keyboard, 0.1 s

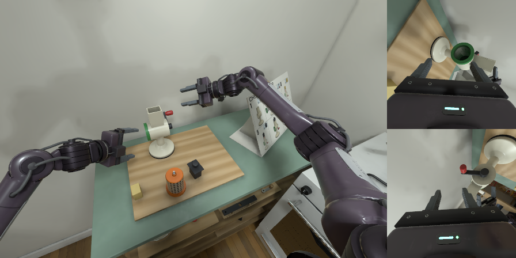R -41 341 592, -93 34 17, 8 62 -78, 52. L -236 441 414, 38 55 74, 20 -83 51, 96. Base. Camera 598, 0 66 75, 100 0 0

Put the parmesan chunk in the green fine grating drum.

R> d2 r4 L> a1 f3 s9 i3 e6 j4
